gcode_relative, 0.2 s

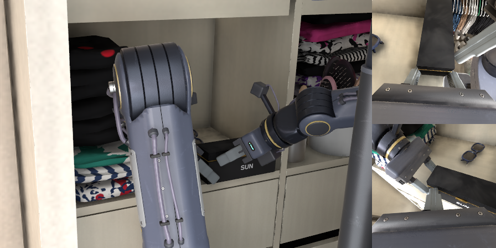R 380 -38 60, 69 40 -60, 50 -87 0, 0. L 425 -19 17, 0 -70 -72, -100 -1 0, 56. Camera -461 474 460, 85 -43 -32, -44 -90 3

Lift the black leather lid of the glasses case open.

T1 G91 G1 X4.2 Y0.2 Z5.4 A0.0 B0.0 C0.0 S0.2
T2 G91 G1 X0.0 Y0.0 Z0.0 A0.0 B0.0 C0.0 S45.8
